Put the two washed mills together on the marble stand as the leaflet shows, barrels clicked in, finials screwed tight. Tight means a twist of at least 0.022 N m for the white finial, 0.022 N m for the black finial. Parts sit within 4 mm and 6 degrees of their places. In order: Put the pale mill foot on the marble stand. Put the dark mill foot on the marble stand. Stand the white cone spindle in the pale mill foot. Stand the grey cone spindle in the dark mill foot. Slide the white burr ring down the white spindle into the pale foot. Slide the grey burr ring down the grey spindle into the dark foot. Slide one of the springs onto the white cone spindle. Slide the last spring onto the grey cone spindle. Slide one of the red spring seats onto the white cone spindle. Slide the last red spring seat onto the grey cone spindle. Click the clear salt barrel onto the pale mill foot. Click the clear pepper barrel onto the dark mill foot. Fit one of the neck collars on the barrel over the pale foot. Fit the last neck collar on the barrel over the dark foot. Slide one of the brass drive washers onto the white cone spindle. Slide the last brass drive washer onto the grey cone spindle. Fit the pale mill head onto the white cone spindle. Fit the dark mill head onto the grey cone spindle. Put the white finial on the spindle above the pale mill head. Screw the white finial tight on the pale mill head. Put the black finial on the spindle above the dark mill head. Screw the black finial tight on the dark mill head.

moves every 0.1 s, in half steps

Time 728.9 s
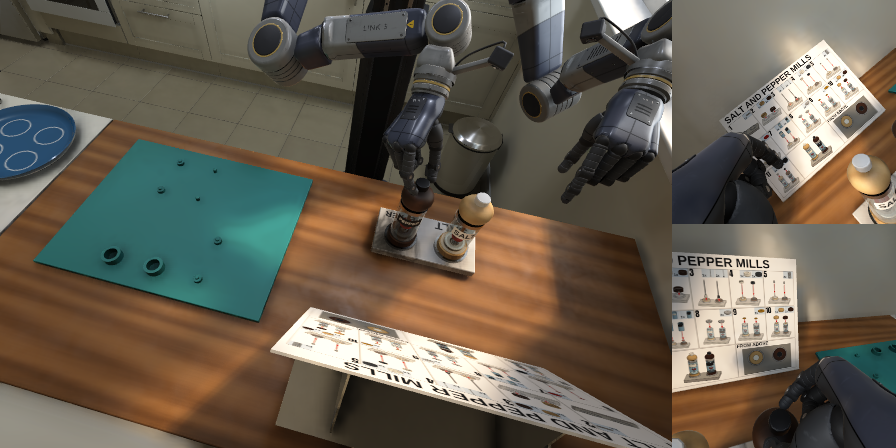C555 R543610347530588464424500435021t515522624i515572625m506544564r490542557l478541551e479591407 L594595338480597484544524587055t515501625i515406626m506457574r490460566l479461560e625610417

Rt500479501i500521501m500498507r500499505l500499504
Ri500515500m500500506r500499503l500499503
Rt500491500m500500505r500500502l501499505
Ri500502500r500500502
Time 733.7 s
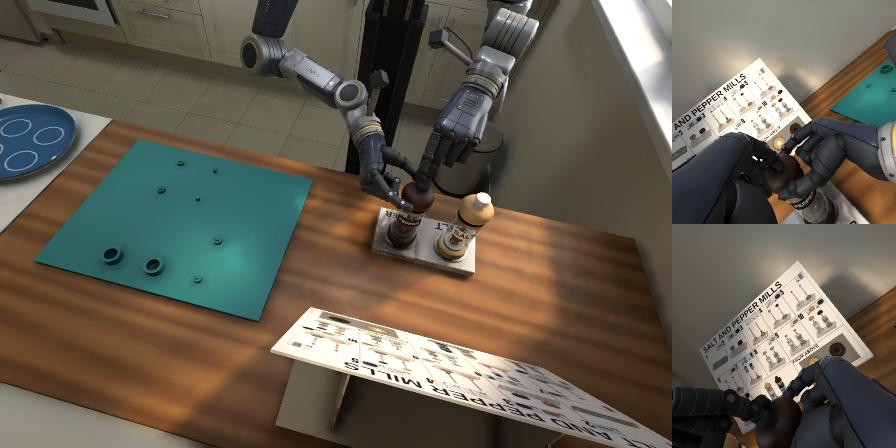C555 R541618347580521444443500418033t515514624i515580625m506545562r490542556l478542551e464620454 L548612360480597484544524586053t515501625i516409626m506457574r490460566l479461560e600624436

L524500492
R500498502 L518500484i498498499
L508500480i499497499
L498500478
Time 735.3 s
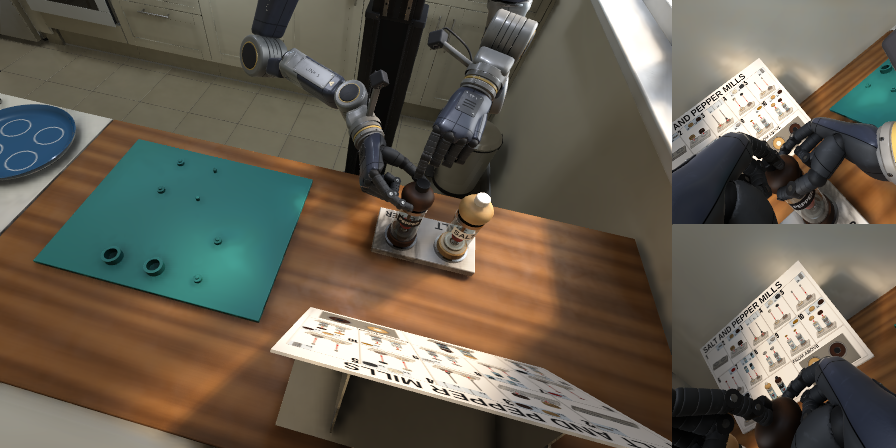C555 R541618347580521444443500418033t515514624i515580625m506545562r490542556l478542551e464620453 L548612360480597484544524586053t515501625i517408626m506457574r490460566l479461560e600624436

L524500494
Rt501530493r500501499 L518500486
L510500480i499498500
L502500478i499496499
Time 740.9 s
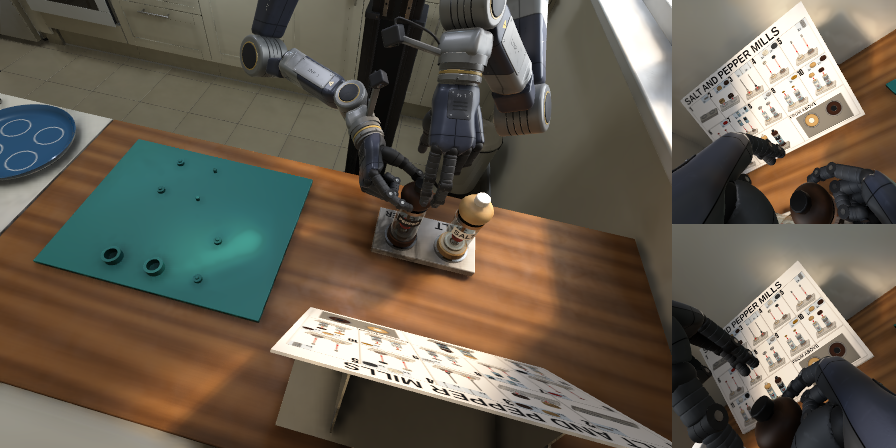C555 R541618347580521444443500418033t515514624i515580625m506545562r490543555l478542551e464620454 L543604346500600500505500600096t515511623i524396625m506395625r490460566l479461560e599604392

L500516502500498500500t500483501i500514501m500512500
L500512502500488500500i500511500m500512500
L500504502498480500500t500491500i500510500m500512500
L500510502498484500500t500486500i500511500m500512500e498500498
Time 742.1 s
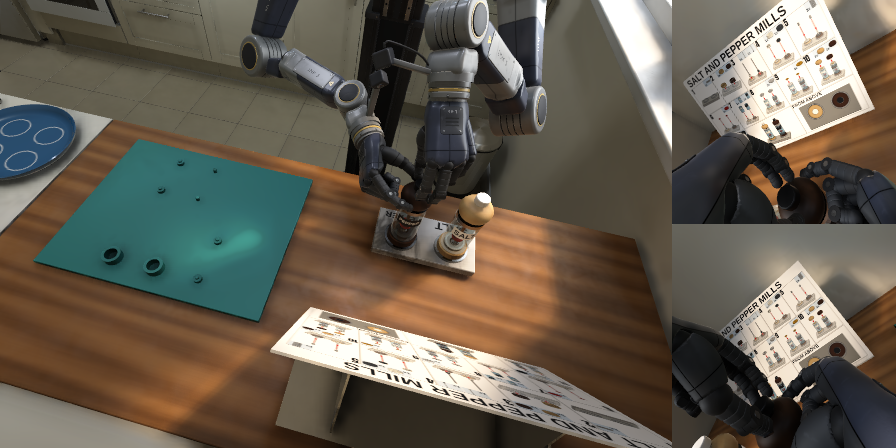C555 R541618347580521444443500418033t515514624i515580625m506545562r490543555l478542551e464620454 L543610346500600500494500600031t515475624i524430625m506428625r490460565l479461559e599607395

Lt500496500i500509500m500510500
Li500508501m500510501
Lt500497500i500504500m500505500
Lt500497500i500502500m500503500
Lt500496500i500501500m500501500
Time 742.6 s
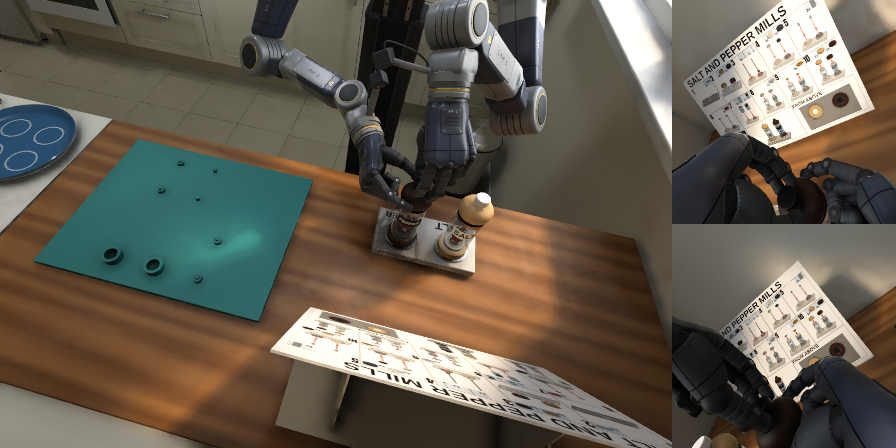C555 R541618347580521444443500418033t515514624i515580625m506545562r490543555l478542551e464620454 L543610346500600500494500600021t515472624i524437625m506436626r490460566l479461560e599607395

Lt499500500
Lt500496499i499502499m500503498r500500499l500500499
Lt501492498i499504499m500505498r500500497l500500497
L500500502500524500500l501500497
L500498502500568500500i500505499r500500497
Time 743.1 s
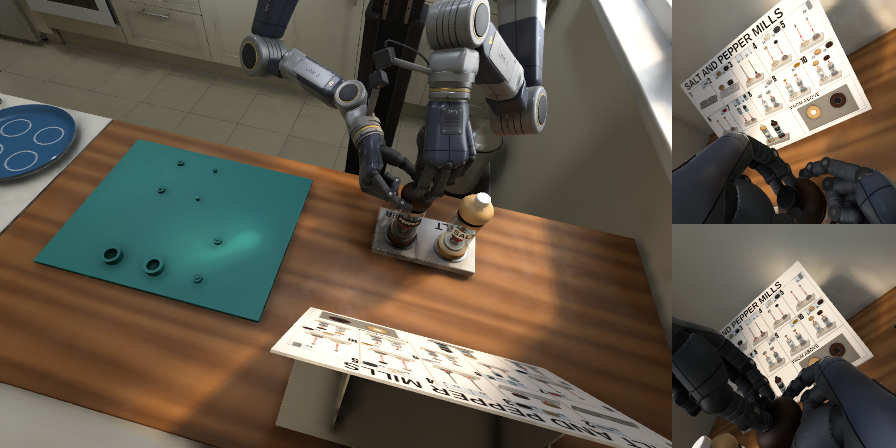C555 R541618347580521444443500418033t515514624i515580625m506545562r490543555l478542551e464620454 L543610346500600500496500600018t515471624i523438625m506437625r490460564l478461558e600607396

L502498504500600500500t500492498r500500497l501499498
L502498502500610500500l501500498
L500500502500610500500m500505498r500500497l500500498e546482500
L500498502500610502500
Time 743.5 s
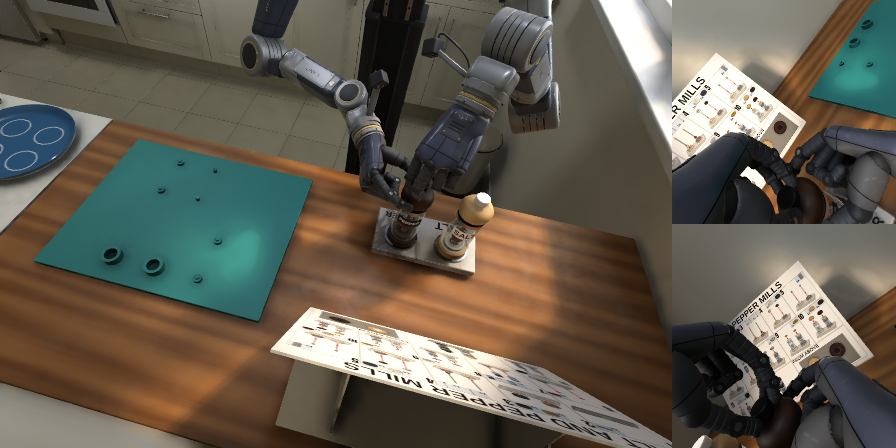C555 R541618347580521444443500418033t515514624i515580625m506545562r490543555l478542551e464620454 L543610346501600500571499570018t515471624i524439625m506438625r490460560l479460555e610607399

L500498502500610502500r500499497l500500498
L500498502500610502500
L500498502500610500500t501492498r500499498l500499498
L498498502500610500500
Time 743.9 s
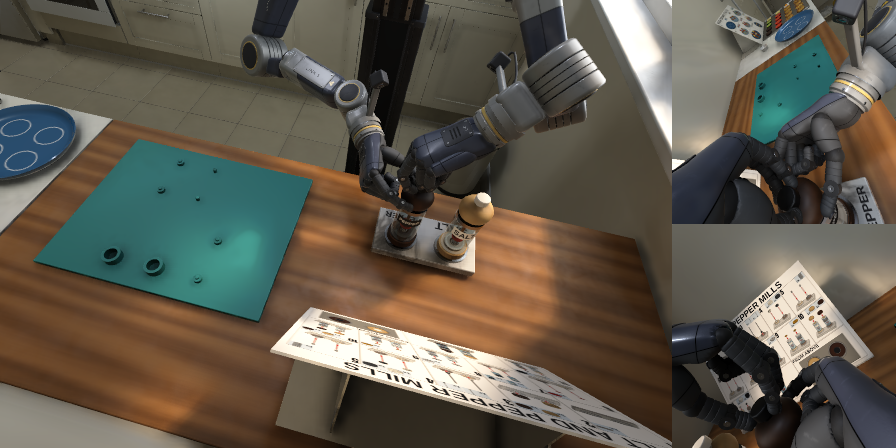C555 R541618347580521444443500418033t515514624i515580625m506545562r490543555l478542551e464620454 L543610346501600500600499495018t515471624i524439625m506438625r490459558l479460552e612598391

L498498502500584502500
L498498502500540502500r499499499l500499499
Lt501493498i499503499m500504499
Lt501494499i499502499m500503499
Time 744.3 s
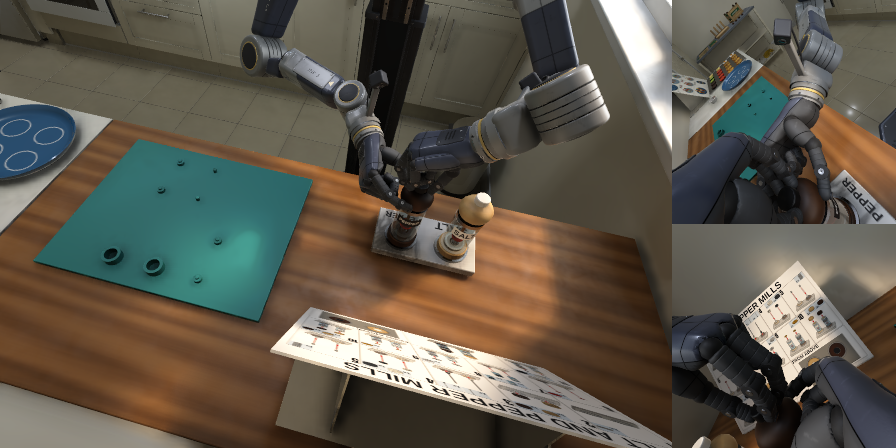C555 R541618347580521444443500418033t515514624i515580625m506545562r490543555l478542551e464620454 L543610346500600500591500458018t515471624i524439625m507438625r490458556l478459551e609592385

L500498504500500500500r500499501l500500501
Lt500497500i500501500m500502500r500500501
Lt500499500i501500500m500500499r500501500l500500499
Lt500501500i500499500m500498500r500500499l500500499
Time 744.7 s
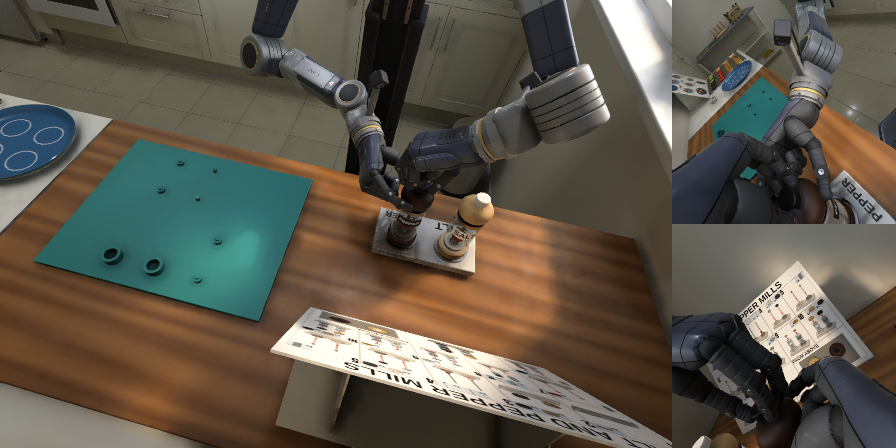C555 R541618347580521444443500418033t515514624i515580625m506545562r490543555l478542551e464620454 L543610346500600500591500458019t515472625i524438625m507438626r490458557l478459552e609592385

Lt500502500i500497500m500497500r500500499
L500498502t500504499i500496500m500496500
Li500496500m500496500
Lt500502500i500496500m500496500r500501502l501500501
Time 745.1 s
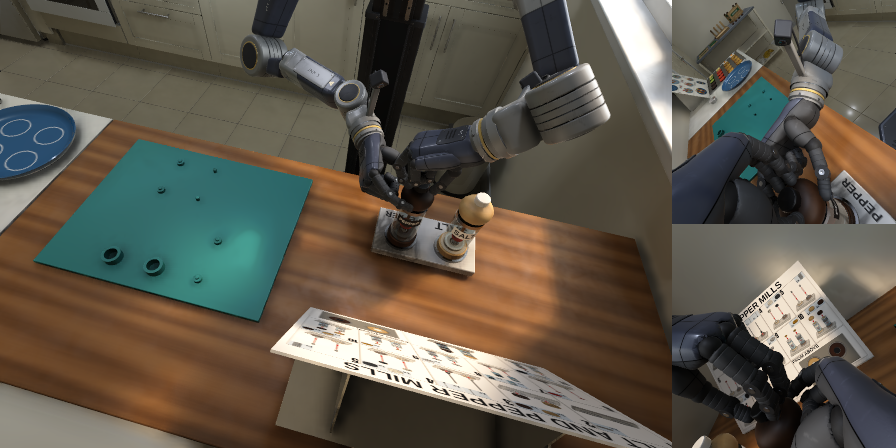C555 R541618347580521444443500418033t515514624i515580625m506545562r490543555l478542551e464620454 L543610346500600500591500458027t515476624i524434625m507433625r490458556l478459551e609591385

Lt500499500m500498500r500501504l501501504
L500500502500476500500t500499500r500501503l500501503
L500500502500432498500t500499500r500501506l501502505
L502500504500400498500l500500503e530550552
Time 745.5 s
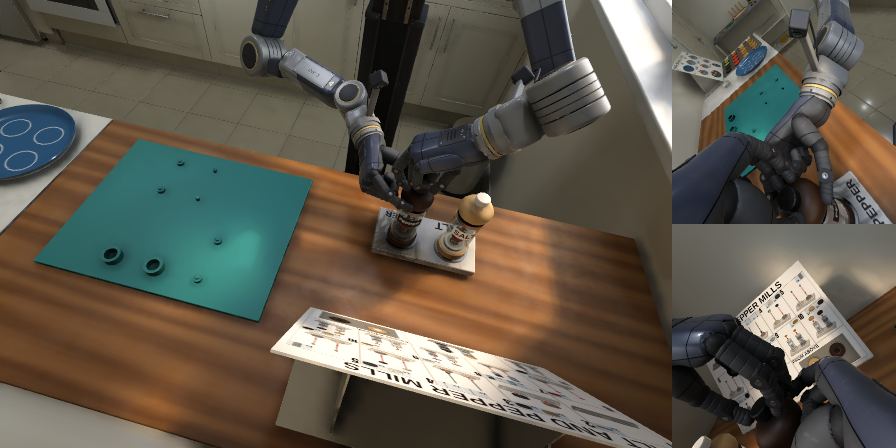C555 R541618347580521444443500418033t515514624i515580625m506545562r490543555l478542551e464620454 L543610346501600500598499480029t515475624i524432625m507431625r490460561l478460555e611595388

L500498504498392500500r500500504l500500503
L498498502498392500500r500500502l500500502
L498498502500390500500r500500502
L498498502500390502500
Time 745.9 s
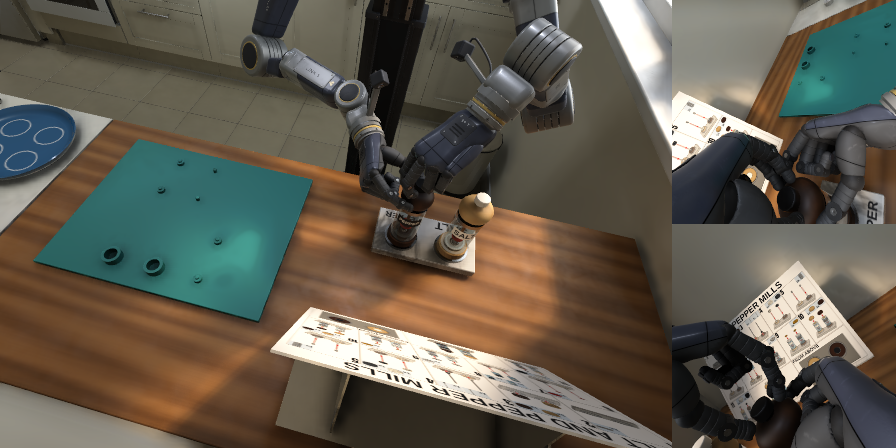C555 R541618347580521444443500418033t515514624i515580625m506545562r490543555l478542551e464620454 L543610346501600500581499558029t515475624i524432625m507431625r490460565l478460559e612605398

L498500502500390500500l501500501
L500500502500390500500
L500500502500390498500e446492472
L498498502500414498500
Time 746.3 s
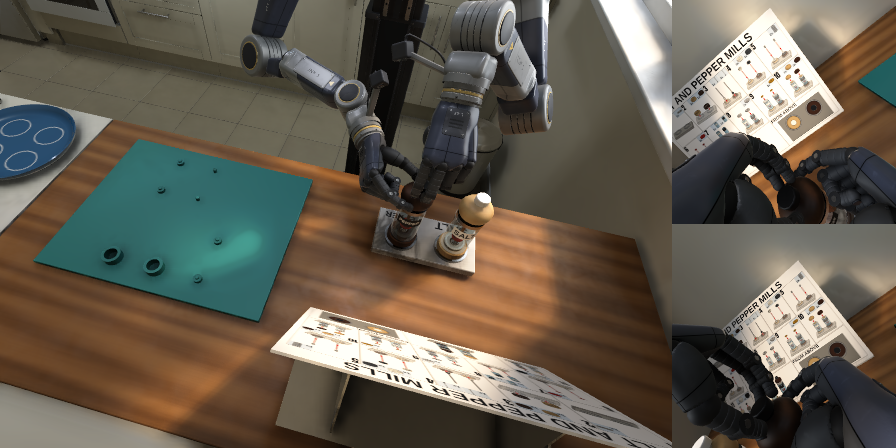C555 R541618347580521444443500418033t515514624i515580625m506545562r490543555l478542551e464620454 L543610346499600500513500599029t515475624i524432625m507431625r490460566l479460559e603607397

L498498502498458498500
hold
hold
Lt500496500i500505500m500505500
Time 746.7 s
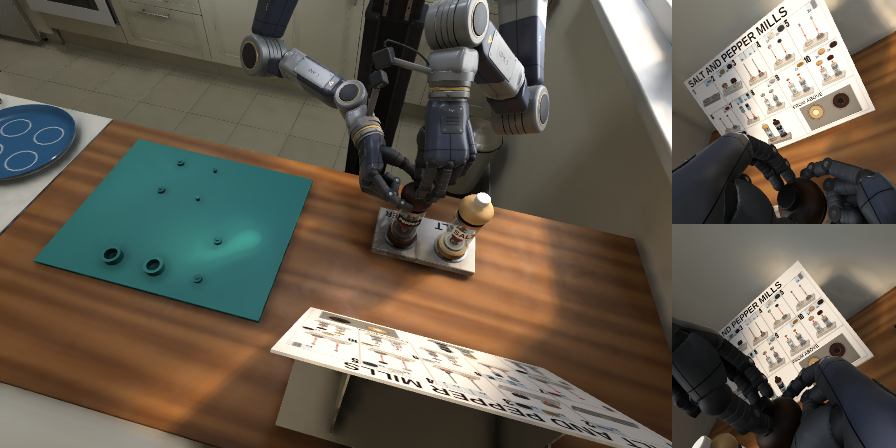C555 R541618347580521444443500418033t515514624i515580625m506545562r490543555l478542551e464620454 L543610346500600499494501600029t515475624i524432625m507431625r490460566l479460559e599606395

hold
Lt500496500i499505500m500505500
L500498502t500496500i499503500m500504500
Lt500499500i500501500m500501500
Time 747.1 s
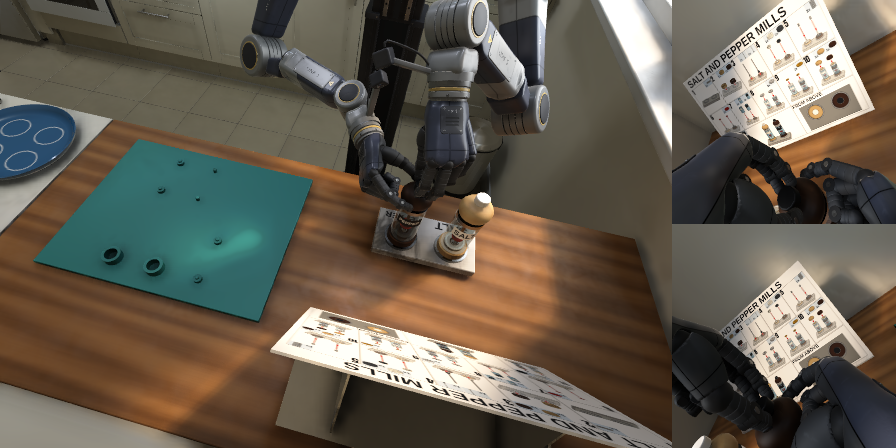C555 R541618347580521444443500418033t515514624i515580625m506545562r490543555l478542551e464620454 L543610346500600500494500600020t515471625i524436626m507436626r490460566l479460559e599606395

Lt500497499i500503499m500503499r500500499
Lt500492498i499505499m499504498r500500497l500500497
hold
L500500502500524500500t500492498i499505499m500505498r500500497
L500500502502568500500r500500497l501499498
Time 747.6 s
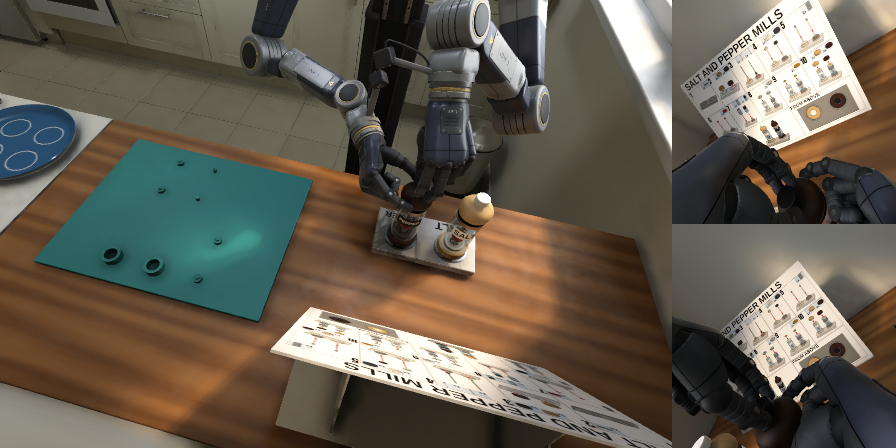C555 R541618347580521444443500418033t515514624i515580625m506545562r490543555l478542551e464620454 L542610346500600500502500600018t515470624i524437626m506437625r490460563l479460557e601607396

L502500502502598500500r500500497l501499498e558504522
L502498502500608500500r500500497l500500498
L502498502500610500500r500500497l500500498
L500500502500610502500
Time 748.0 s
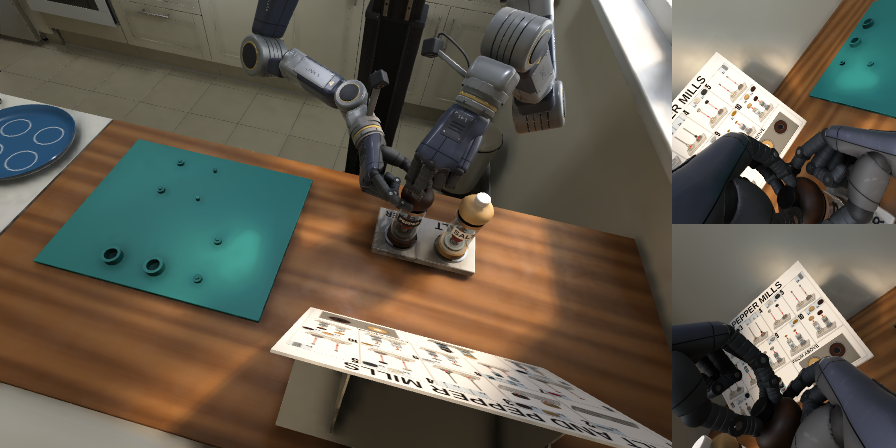C555 R541618347580521444443500418033t515514624i515580625m506545562r490543555l478542551e464620454 L543610346501600500571499571018t516470624i524437626m507437625r490460559l479460554e611606399

L500500502500610502500r500499498l500499498
L500498504500610502500
L500498502500610500500
L500498500500610500500t494493498r500499499l500499499
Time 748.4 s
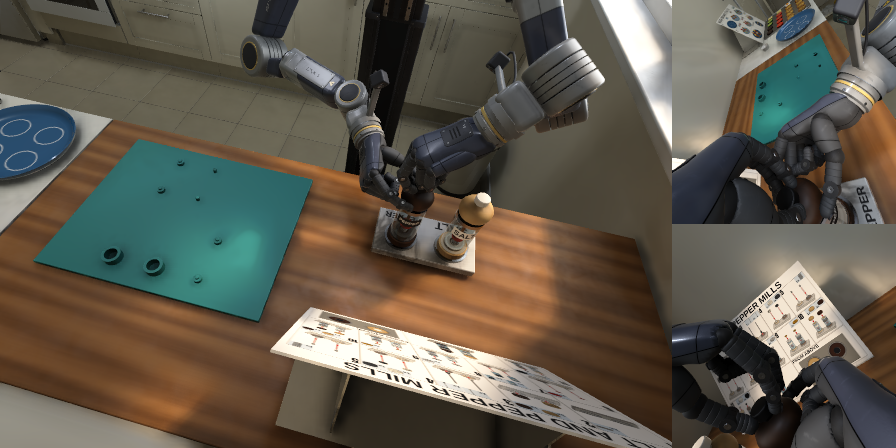C555 R541618347580521444443500418033t515514624i515580625m506545562r490543555l478542551e464620454 L543610346501600500600499496016t521469624i523438626m506438625r490460558l478459552e613597391

L498496502500586502500
L498496502500542502500t490494498r499499499
L500498502500512500500
hold
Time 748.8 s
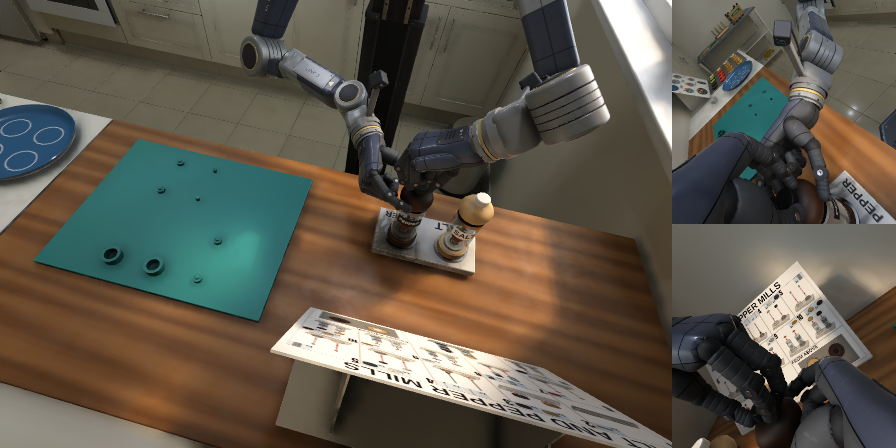C555 R541618346580521444443500418033t516514624i515580625m506545562r490543555l478542551e464620454 L543610346500600500591501458015t520469624i523440625m506437625r490459557l478458551e609591385

Li500502499r500498499
Lt496497499i500501499m500502499r500499500
Lt501500500i500500501m500501500r500501500
Lt500501500i500499500m500498500
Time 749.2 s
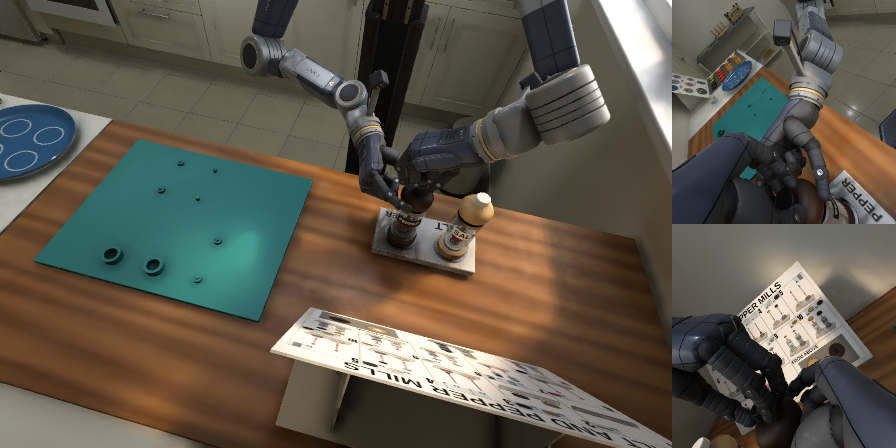C555 R541618347580521444443500418033t515514624i515580625m506545562r490543555l478542551e464620454 L543610346500600500591500458017t520470624i524439625m506437625r490458556l478458551e609591385

Lt500503500i500497500m500497500
Lt499504500i500496500m500496500
Lt498507500i500491500m500493500r500501502l500501501
Lt496506500r500500504l501502505
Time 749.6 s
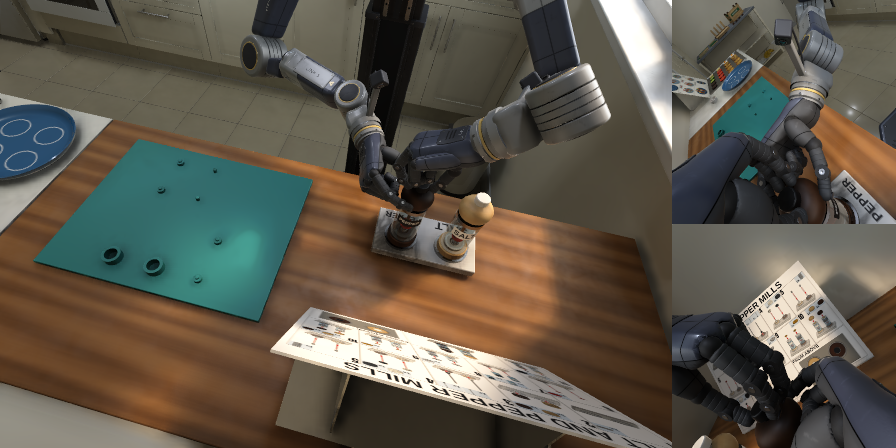C555 R541618347580521444443500418033t515514624i515580625m506545562r490543555l478542551e464620454 L543610346500600500591500458027t520475624i524434626m506432625r490459557l478458551e609591384

Lt496503500r500501503l500501503
Lr500500506l501502503
Ll501502503
Lt499500500r500500504
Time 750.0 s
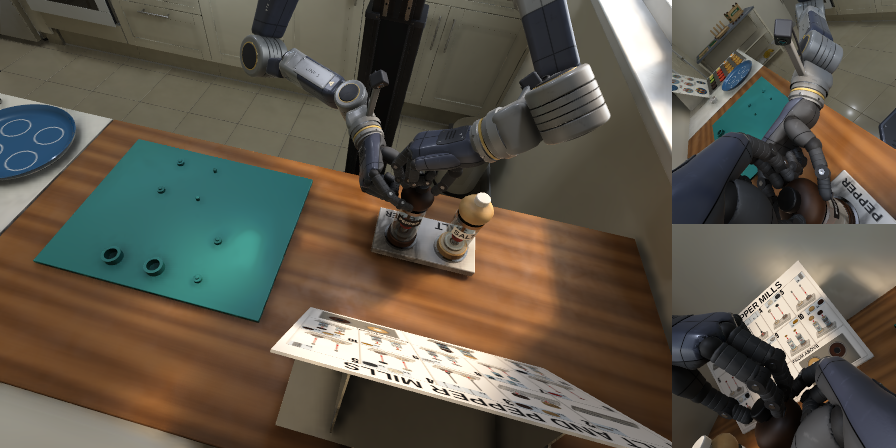C555 R541618347580521444443500418033t515514624i515580625m506545562r490543555l478542551e464620454 L543610346500600500591500458034t516478624i524429625m506429625r490460563l479461556e609591384

Lr500500502l500500502
Rt500516498i502485498 L500492502r500500502
Rt500501500i500499500 L500480502l500500501e504484492
Rt500499500i500501500 L500466504l500500501
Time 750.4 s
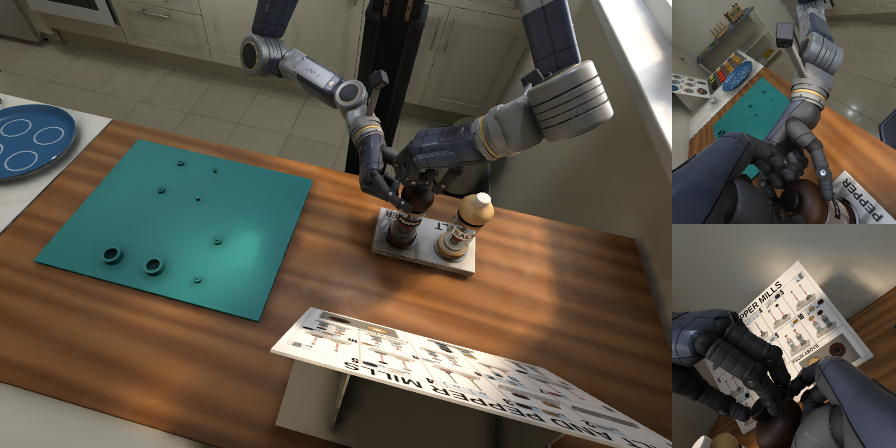C555 R541618347580521444443500418035t515513624i515581625m506545562r490543555l478542551e464620454 L543608346500600500591500458034t515478624i524429625m506429625r490460566l479461558e610590384

Rt500498500i500502500 L502454504
Rt500497500i500503500 L508450504e506474486
Rt500492500i500507500m500499503r500499502l500499501 L518450506e522466488
R492494508t500487500i500513500m500499506r500498506l501497503 L532458508502494500500e538468496
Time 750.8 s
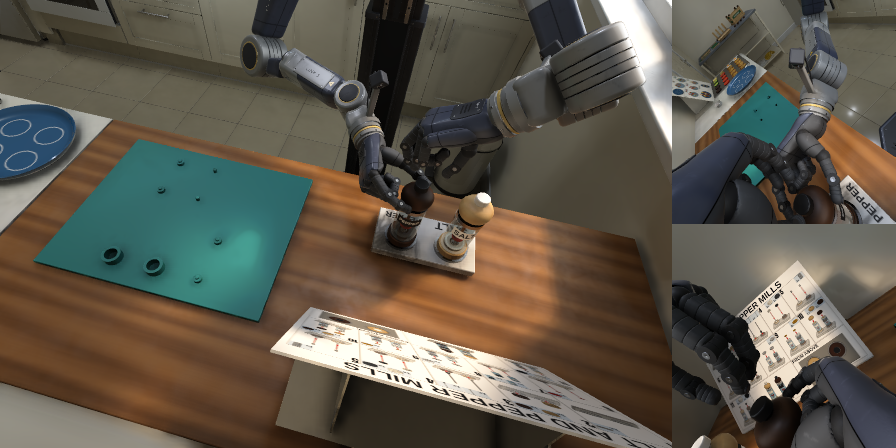C555 R541618347580521444443500418041t515509625i515585625m506545563r490542556l478542551e464620454 L545598347500600500591500458034t515478624i524429625m506428625r490460566l478461559e612584381

R480488518t500490500i500509500r500499504l501498506 L542468512506484500500e548476508
R466480526m500500506r500499503l500500504 L550480512512476500500e554486518
R454474534t500499500m500500506r500499505l500500503 L552486512514470500500e556490524
R446472538m500499505 L552490512514468502500e554498530
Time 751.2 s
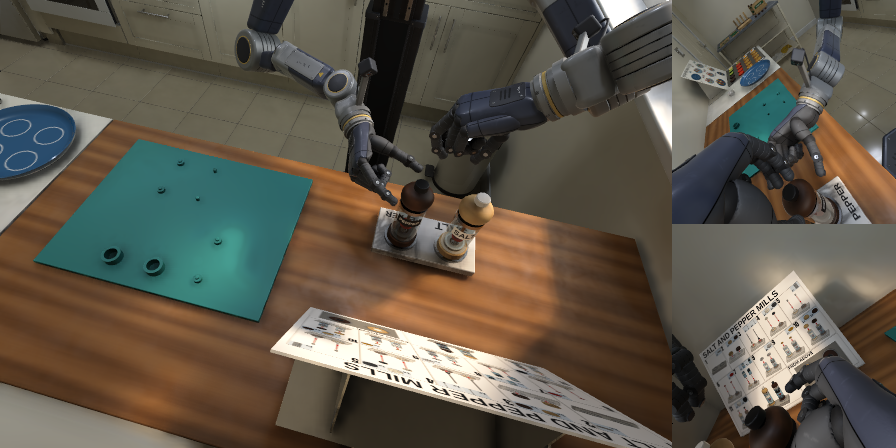C555 R536615351580521444443500418055t515499625i515594626m506544570r490541561l478540556e458619459 L554594349499600506596502471034t515478624i524429625m506428625r490460566l478461559e624580385

R444472540r500500504l500500502 L552492512514466502500e546506534
R446474540l500500502 L554494512516466500500e538512534
R448474540 L554492512516466500500e534512534
R454476536 L554492512514468502500e532514536
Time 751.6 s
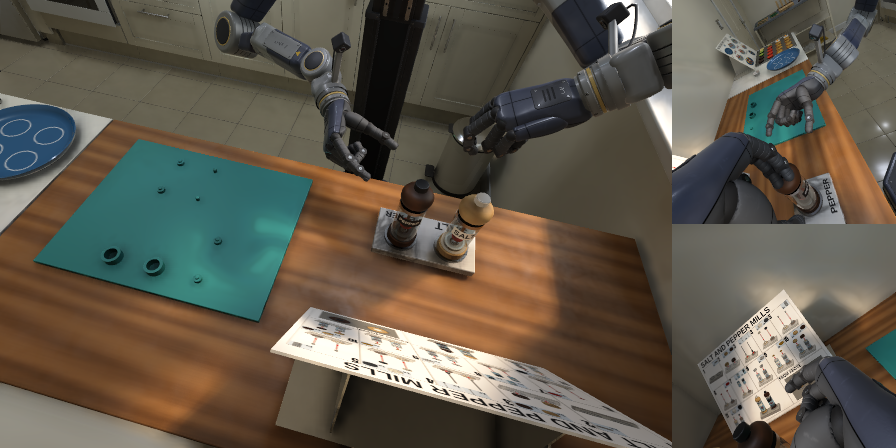C555 R523608360580521444443500418055t515499625i515594626m506543574r490540566l478540559e446613467 L567592352495598518600505500034t515478624i524429625m506428625r490460566l478461559e633583393

R462480530 L554492512514468502500e536506538
R476486520l501499501 L556492512516468500500e544494540
L556490512514468500500e542490540
R498498502 L556492510514466500500e534498542
